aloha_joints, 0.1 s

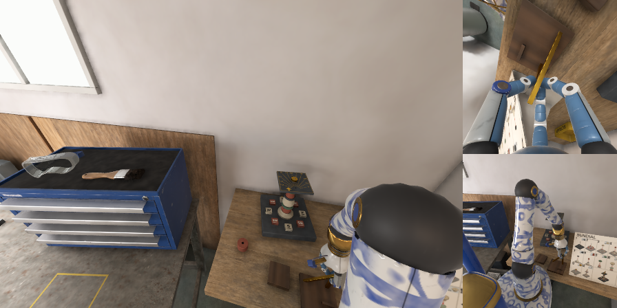R joints -6 17 -22 132 -5 34 -7, 363 -115 98, -7 -15 -99, 100 -7 -6, 4, tips 0 -16 147, 6 4 146, -5 5 144. Torso joints 575. Base. Camera 27 172 771, 82 19 -53, 23 -97 0
[-0.112, 0.292, -0.387, 2.305, -0.093, 0.593, -0.115, 0.03, 0.000, -0.016, 0.147, 0.006, 0.004, 0.146, -0.005, 0.005, 0.144, 0.575, 0.000, 0.000, 0.000]

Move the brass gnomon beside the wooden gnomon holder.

[-0.110, 0.297, -0.386, 2.306, -0.090, 0.588, -0.118, 0.05, 0.000, -0.018, 0.147, 0.007, 0.005, 0.146, -0.007, 0.006, 0.144, 0.575, 0.000, 0.000, 0.000]
